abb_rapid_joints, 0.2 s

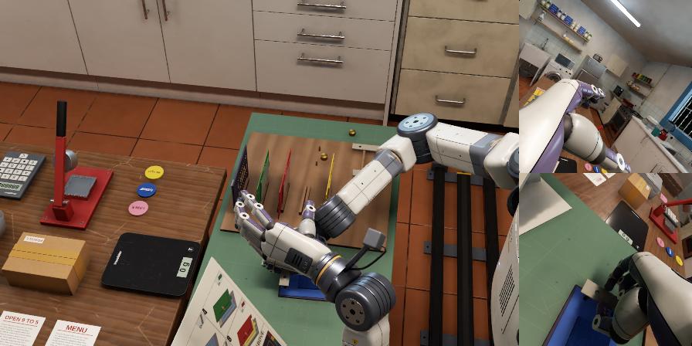R joints 55 44 -72 109 32 -72 62, 556 -155 42, 0 0 -100, 100 7 0, 9, tips 18 30 107, 18 62 108, 6 45 63, -10 43 56, -22 42 51. L joints 45 14 -18 131 26 -66 88, 532 29 487, 38 -92 -11, -88 -33 -34, 96, tips 15 12 123, 21 -106 124, 4 -106 125, -13 -107 122, -28 -104 102. Torso joints 687. Base. Camera 378 761 1304, 17 -69 -71, -98 -20 -4
T_ROB_R: MoveAbsJ [54.5,44.2,-72.2,109.5,31.8,-71.6,62.5], vmax, fine, tool0;
T_ROB_R: g_MoveTo 8.9;
T_ROB_R: Set_thumb [17.6,29.9,106.9];
T_ROB_R: Set_index [17.9,62.3,108.3];
T_ROB_R: Set_middle [6.1,45.3,62.8];
T_ROB_R: Set_ring [-10.0,42.9,55.8];
T_ROB_R: Set_little [-22.0,42.0,50.6];
T_ROB_L: MoveAbsJ [45.2,14.2,-18.4,130.8,25.7,-66.2,87.7], vmax, fine, tool0;
T_ROB_L: g_MoveTo 96.0;
T_ROB_L: Set_thumb [15.0,12.0,123.1];
T_ROB_L: Set_index [21.1,-105.6,124.2];
T_ROB_L: Set_middle [4.0,-106.2,125.3];
T_ROB_L: Set_ring [-12.6,-106.9,121.5];
T_ROB_L: Set_little [-28.1,-104.4,102.2];
Set_torso [687.0];
Set_base [0.0,0.0,0.0];

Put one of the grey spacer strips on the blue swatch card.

T_ROB_R: MoveAbsJ [54.4,44.4,-72.1,109.5,31.8,-71.3,62.6], vmax, fine, tool0;
T_ROB_R: g_MoveTo 0.0;
T_ROB_R: Set_thumb [17.7,36.0,103.9];
T_ROB_R: Set_index [19.2,54.6,104.8];
T_ROB_R: Set_middle [6.2,45.0,62.7];
T_ROB_R: Set_ring [-10.3,42.3,56.0];
T_ROB_R: Set_little [-21.3,41.1,51.2];
Set_base [0.0,-0.1,0.0];
